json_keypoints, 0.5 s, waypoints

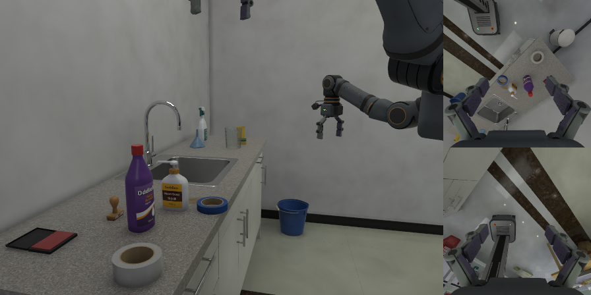R 640 -216 217, 0 0 -100, 0 -100 0, 106. L 338 502 582, 0 0 -100, 0 100 0, 106. Camera -251 858 448, 84 -51 -20, -52 -86 0
{"right": {"points": [640.5, -215.4, 336.9, 640.3, -152.6, 216.8, 640.2, -278.5, 217.0]}, "left": {"points": [338.3, 501.9, 702.0, 338.4, 564.8, 582.0, 338.3, 438.8, 582.1]}}

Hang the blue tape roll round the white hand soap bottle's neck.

{"right": {"points": [640.9, -215.6, 280.0, 640.9, -152.8, 160.0, 640.7, -278.8, 160.1]}, "left": {"points": [338.9, 501.9, 645.3, 338.9, 564.9, 525.3, 339.0, 438.9, 525.3]}}
